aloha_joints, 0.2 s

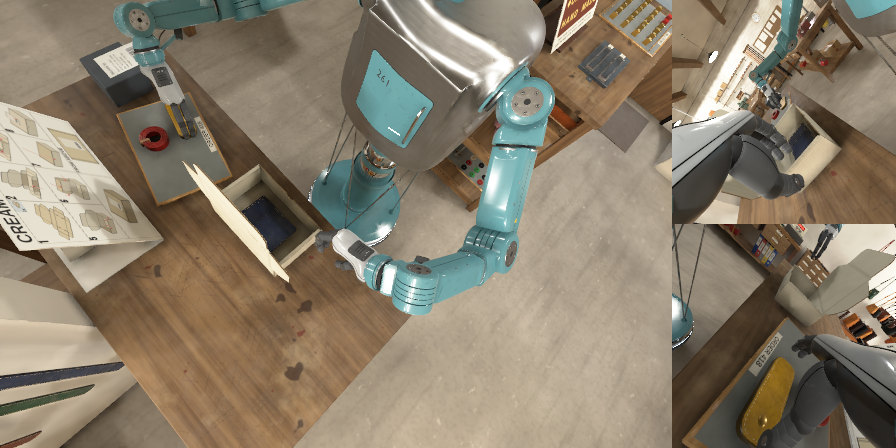R joints 49 45 -21 66 83 -90 -75, 526 -377 37, 4 -1 -100, 25 97 0, 96, tips 15 -33 110, 22 126 111, 4 126 112. L joints 54 38 -27 90 94 -86 -62, 515 188 142, 17 -23 -96, 3 97 -22, 34, tips 16 -23 124, 21 -71 126, 4 -71 125. Torso joints 324. Base. Camera 716 245 822, -35 -14 -93, -71 68 16
[0.934, 0.657, -0.464, 1.570, 1.632, -1.501, -1.075, 0.35, 0.016, -0.023, 0.124, 0.021, -0.071, 0.126, 0.004, -0.071, 0.125, 0.859, 0.779, -0.374, 1.154, 1.455, -1.570, -1.316, 1.00, 0.015, -0.033, 0.110, 0.022, 0.126, 0.111, 0.004, 0.126, 0.112, 0.324, 0.000, 0.000, 0.000]

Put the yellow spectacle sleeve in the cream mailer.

[0.934, 0.657, -0.464, 1.571, 1.632, -1.501, -1.074, 0.35, 0.015, -0.023, 0.124, 0.021, -0.071, 0.126, 0.004, -0.072, 0.125, 0.833, 0.765, -0.375, 1.129, 1.445, -1.537, -1.349, 1.00, 0.015, -0.033, 0.110, 0.022, 0.126, 0.111, 0.004, 0.126, 0.112, 0.324, 0.000, 0.000, 0.000]
